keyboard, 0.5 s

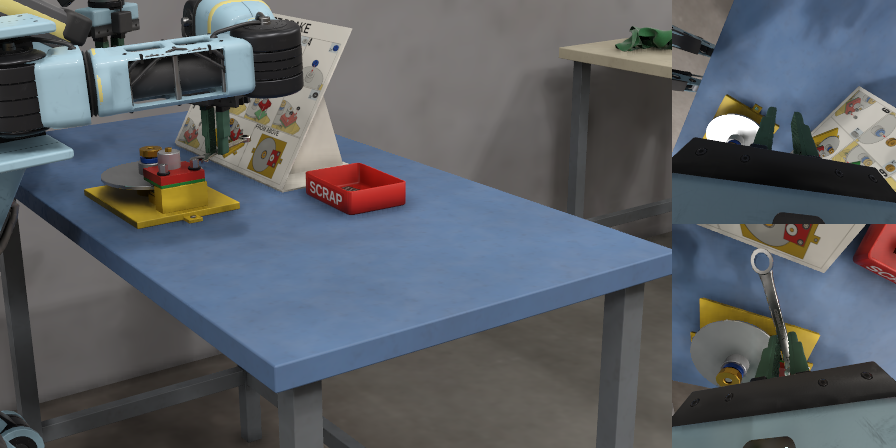R -207 443 1793, 0 100 1, 90 0 -44, 13. L -408 352 1976, 0 100 1, 56 -1 83, 22. Base. Camera 533, -1 31 95, 100 2 0

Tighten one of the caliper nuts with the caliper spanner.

R> a5 r1 s17 q1 x13
